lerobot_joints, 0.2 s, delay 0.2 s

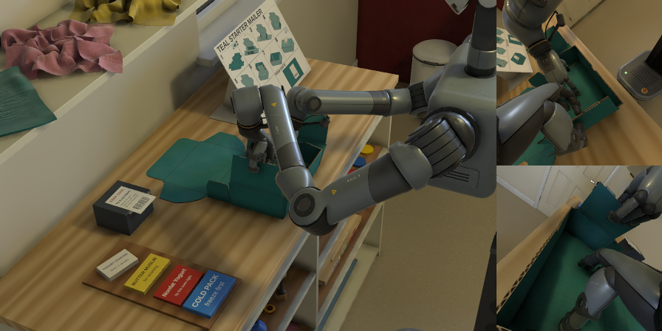R joints 27 27 -33 96 60 -70 -39, 549 -46 16, 4 2 -100, 21 98 3, 96, tips 17 -13 121, 29 105 124, 6 108 124, -18 107 121. L joints 45 31 -36 98 62 -102 -33, 548 104 126, -3 43 -90, -3 90 43, 5, tips 17 -29 107, 25 -57 106, 6 -45 64, -14 -44 58. Torso joints 738. Base. Camera -135 1408 1248, 38 -70 -60, -89 -45 -5
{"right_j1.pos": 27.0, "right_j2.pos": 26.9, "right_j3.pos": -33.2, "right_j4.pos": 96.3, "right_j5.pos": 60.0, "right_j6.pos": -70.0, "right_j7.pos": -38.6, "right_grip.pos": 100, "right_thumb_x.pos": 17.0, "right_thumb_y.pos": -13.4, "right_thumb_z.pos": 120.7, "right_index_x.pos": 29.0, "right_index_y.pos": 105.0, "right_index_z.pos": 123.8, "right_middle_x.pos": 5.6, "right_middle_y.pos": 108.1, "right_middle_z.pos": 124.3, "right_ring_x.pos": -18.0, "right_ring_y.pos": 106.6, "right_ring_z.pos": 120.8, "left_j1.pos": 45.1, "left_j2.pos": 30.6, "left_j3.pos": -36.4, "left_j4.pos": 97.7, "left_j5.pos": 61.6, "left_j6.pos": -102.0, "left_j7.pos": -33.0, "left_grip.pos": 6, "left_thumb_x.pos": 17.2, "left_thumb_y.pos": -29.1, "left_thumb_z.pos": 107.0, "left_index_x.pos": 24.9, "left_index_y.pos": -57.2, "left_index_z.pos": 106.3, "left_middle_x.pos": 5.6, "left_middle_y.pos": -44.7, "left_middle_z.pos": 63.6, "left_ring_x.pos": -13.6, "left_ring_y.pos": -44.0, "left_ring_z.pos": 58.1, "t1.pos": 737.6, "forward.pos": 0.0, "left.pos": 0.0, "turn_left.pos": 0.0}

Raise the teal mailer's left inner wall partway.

{"right_j1.pos": 27.1, "right_j2.pos": 26.1, "right_j3.pos": -34.1, "right_j4.pos": 93.3, "right_j5.pos": 60.7, "right_j6.pos": -69.3, "right_j7.pos": -40.4, "right_grip.pos": 92, "right_thumb_x.pos": 16.2, "right_thumb_y.pos": -7.8, "right_thumb_z.pos": 121.7, "right_index_x.pos": 29.0, "right_index_y.pos": 106.1, "right_index_z.pos": 123.7, "right_middle_x.pos": 5.6, "right_middle_y.pos": 107.8, "right_middle_z.pos": 125.6, "right_ring_x.pos": -17.8, "right_ring_y.pos": 106.0, "right_ring_z.pos": 121.0, "left_j1.pos": 46.8, "left_j2.pos": 29.1, "left_j3.pos": -35.8, "left_j4.pos": 96.6, "left_j5.pos": 62.5, "left_j6.pos": -102.1, "left_j7.pos": -32.3, "left_grip.pos": 12, "left_thumb_x.pos": 17.6, "left_thumb_y.pos": -25.0, "left_thumb_z.pos": 107.3, "left_index_x.pos": 25.6, "left_index_y.pos": -64.5, "left_index_z.pos": 108.5, "left_middle_x.pos": 5.6, "left_middle_y.pos": -44.6, "left_middle_z.pos": 70.1, "left_ring_x.pos": -13.6, "left_ring_y.pos": -42.6, "left_ring_z.pos": 63.0, "t1.pos": 736.5, "forward.pos": -0.1, "left.pos": 0.0, "turn_left.pos": 0.0}
